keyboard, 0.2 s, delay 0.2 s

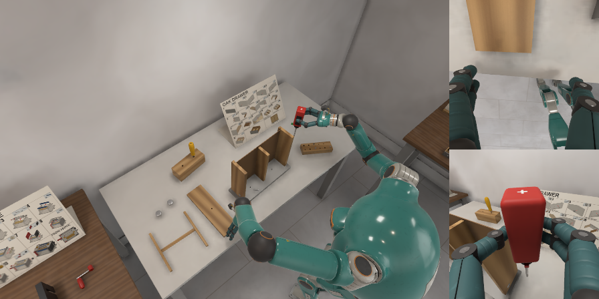R 362 1066 996, -90 24 37, 38 -1 92, 35, tips 0 -26 144, 12 26 147, -12 26 146. L 58 1340 533, 0 100 0, 76 0 65, 126, tips 0 75 146, 12 -74 147, -12 -74 147. Base. Camera 1403, -1 80 60, 100 2 0

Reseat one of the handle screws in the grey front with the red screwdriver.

R> x15 B 1 0 0.0
